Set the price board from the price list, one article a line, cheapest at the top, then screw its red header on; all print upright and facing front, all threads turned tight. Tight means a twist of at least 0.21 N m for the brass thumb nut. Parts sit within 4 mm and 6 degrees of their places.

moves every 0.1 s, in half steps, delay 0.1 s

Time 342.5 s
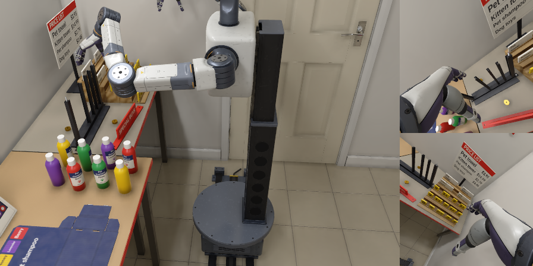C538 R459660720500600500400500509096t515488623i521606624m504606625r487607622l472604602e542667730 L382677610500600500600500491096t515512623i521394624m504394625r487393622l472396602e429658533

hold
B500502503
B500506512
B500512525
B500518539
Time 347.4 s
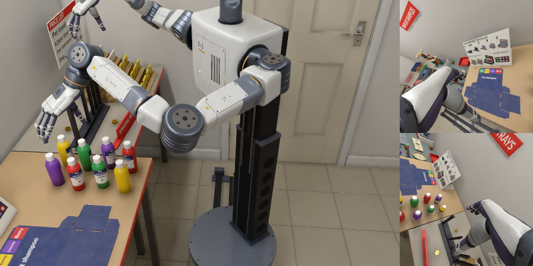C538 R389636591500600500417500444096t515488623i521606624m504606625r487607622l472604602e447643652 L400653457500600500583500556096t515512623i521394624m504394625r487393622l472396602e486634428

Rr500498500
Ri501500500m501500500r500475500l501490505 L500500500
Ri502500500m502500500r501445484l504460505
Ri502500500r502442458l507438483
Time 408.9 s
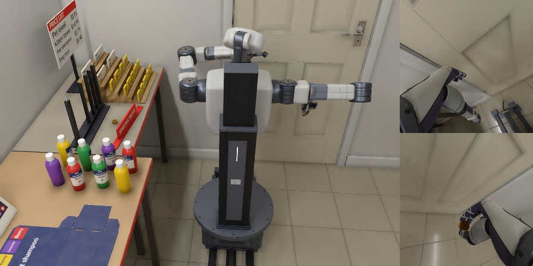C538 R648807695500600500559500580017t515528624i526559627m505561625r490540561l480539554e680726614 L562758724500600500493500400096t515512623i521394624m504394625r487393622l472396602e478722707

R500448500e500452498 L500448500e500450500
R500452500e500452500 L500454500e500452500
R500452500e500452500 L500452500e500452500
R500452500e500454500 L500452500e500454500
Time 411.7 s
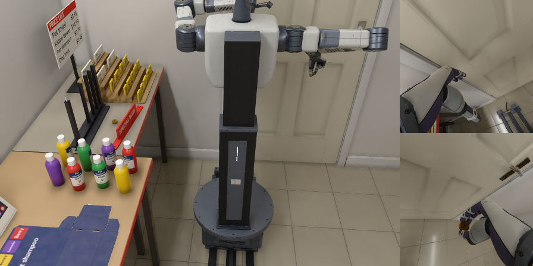C538 R648742695500600500559500580017t515528624i526559627m505561625r490540561l480539554e680662614 L562692724500600500493500400096t515512623i521394624m504394625r487393622l472396602e478656707

R500454500e500454500 L500454498e500454500
R500456498e500454500 L500454498e500454500
R500456500e500454502 L500458500e500456500
R500460500e501454504 L500460502e498456500
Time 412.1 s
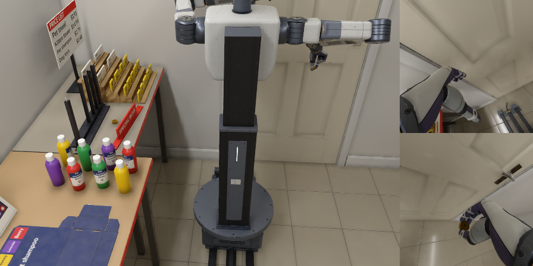C538 R648733695500600500559500580017t515528624i526559627m505561625r490540561l480539554e680653614 L562683723500600500493500400096t515512623i521394624m504394625r487393622l472396602e478647707

R500468500e500458506 L500468500e498462500
R500476500e499470504 L498476500e498472500
R500482500e500482502 L500484500e500482500
L500492500
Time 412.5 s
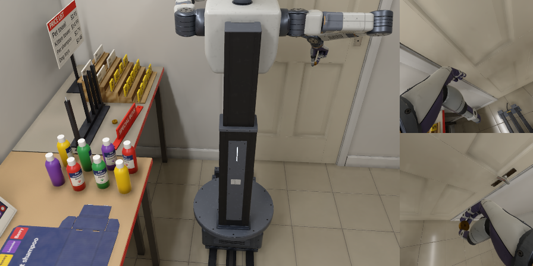C538 R648727695500600500560500580017t515528624i526559627m505561625r490540561l480539554e680644615 L562677723500600500493500400096t515512623i521394624m504394625r487393622l472396602e478640707

hold
hold
B500500501
B500500504
B500500510
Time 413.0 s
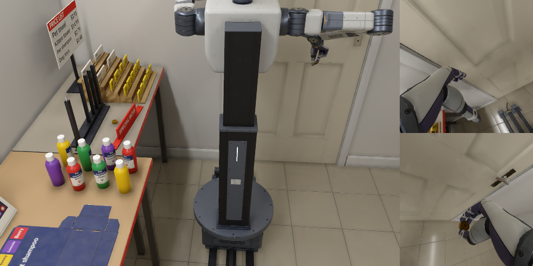C538 R648726695500600500559500580017t515528624i526559627m505561625r490540561l480539554e680644615 L562677723500600500493500400096t515512623i521394624m504394625r487393622l472396602e477639707

B499500518
B499500525
B499500531
B499500537
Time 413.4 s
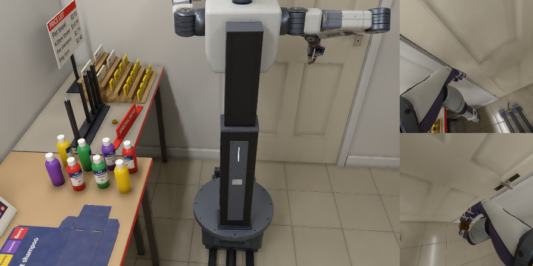C538 R643726700500600500556500583017t515528624i526559627m505561625r490540561l480539554e680644621 L556677724500600500498500400096t515512623i521394624m504394625r487393622l472396602e472639704

B499500543
B499500549
B499500554
B498500560
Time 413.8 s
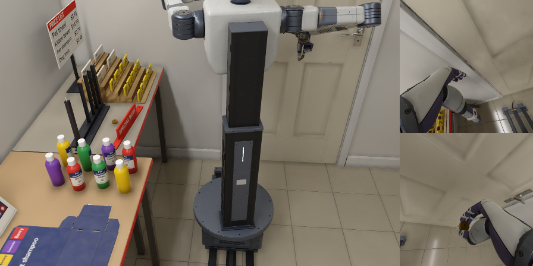C538 R630726711500600500545500589017t515528624i526559627m505561625r490540561l480539554e676643638 L541677725500600500510500401096t515512623i521394624m504394625r487393622l472396602e460639695

B498501565
B498501570
B498500572
B498501577
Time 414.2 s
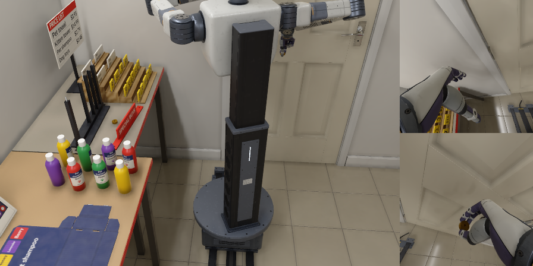C538 R607726726500600500527500596017t515528624i526559627m505561625r490540561l480539554e666643663 L517677722500600500529500404096t515512623i521394624m504394625r487393622l472396602e444639678

B498502579
B497501581
B497501584
B498502586
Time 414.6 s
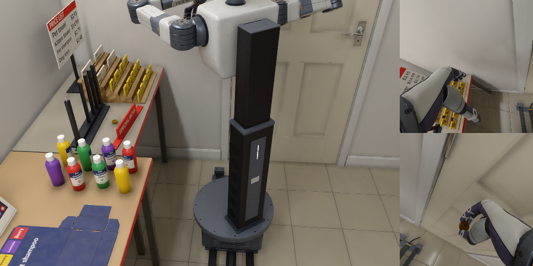C538 R576726738500600500504500600017t515528624i526559627m505561625r490540561l480539554e648643690 L489677713500600500550500414096t515512623i521394624m504394625r487393622l472396602e428639652

B498502586
B497502586
B498502586
B498503586
